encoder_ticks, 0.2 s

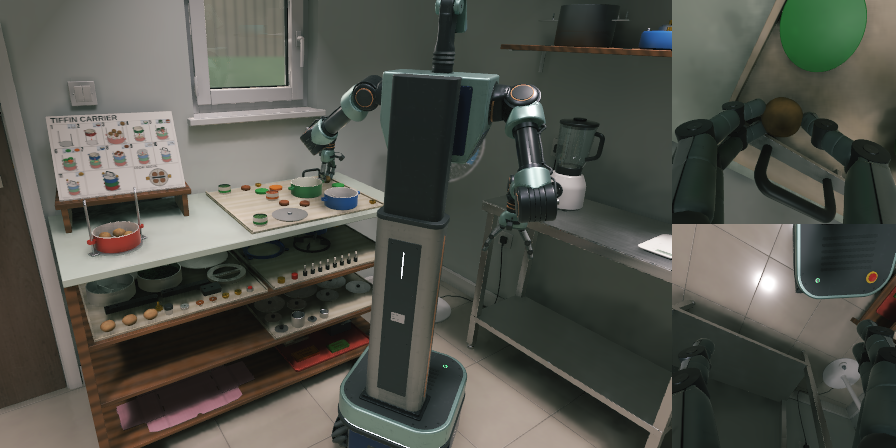R joints -50 17 139 11 -87 -77, 161 -268 794, 0 0 -100, 0 100 0, 126, tips 0 -75 146, 12 74 147, -12 74 147. L joints 12 50 71 44 -81 -14, 473 606 840, 13 10 -99, -99 0 -13, 31, tips 0 24 146, 12 -24 147, -12 -24 147. Torso joints 741. Base. Camera -1397 -368 1465, 83 41 -38, 45 -89 3
1474,2246,3629,2174,1054,1173,126,0,-75,146,12,74,147,-12,74,147,2184,2614,2859,2552,1128,1893,31,0,24,146,12,-24,147,-12,-24,147,741,0,0,2048

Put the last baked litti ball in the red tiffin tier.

1474,2247,3629,2174,1055,1173,126,0,-75,146,12,74,147,-12,74,147,2181,2623,2869,2561,1121,1898,15,0,10,141,12,-15,144,-12,-15,144,742,0,0,2048
